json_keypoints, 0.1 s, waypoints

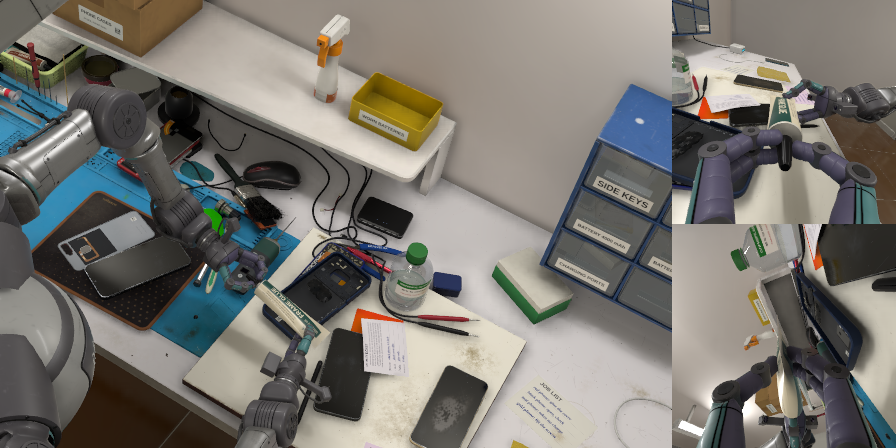R 452 86 94, 57 82 -5, -25 11 -96, 4, tips 0 -8 95, 8 6 96, -8 9 96. L 399 175 115, 55 -81 -20, -79 -58 17, 5, tips 0 10 84, 8 -7 85, -8 -7 85. Camera 66 -696 1295, 31 60 -74, 94 -31 13
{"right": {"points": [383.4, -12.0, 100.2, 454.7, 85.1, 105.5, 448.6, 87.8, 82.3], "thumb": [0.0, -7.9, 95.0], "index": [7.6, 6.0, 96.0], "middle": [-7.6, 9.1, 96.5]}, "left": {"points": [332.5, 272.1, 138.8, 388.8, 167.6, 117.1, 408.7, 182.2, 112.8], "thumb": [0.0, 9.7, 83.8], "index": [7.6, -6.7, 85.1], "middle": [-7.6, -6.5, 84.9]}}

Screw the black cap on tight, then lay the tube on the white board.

{"right": {"points": [382.9, -11.9, 100.5, 453.7, 85.5, 103.7, 448.7, 87.7, 84.5], "thumb": [0.0, 18.2, 75.0], "index": [7.6, -16.6, 80.4], "middle": [-7.6, -15.0, 81.4]}, "left": {"points": [333.1, 273.2, 137.6, 390.2, 170.6, 110.8, 407.4, 180.9, 116.2], "thumb": [0.0, 3.5, 79.7], "index": [7.6, 0.2, 80.8], "middle": [-7.6, -1.1, 81.6]}}
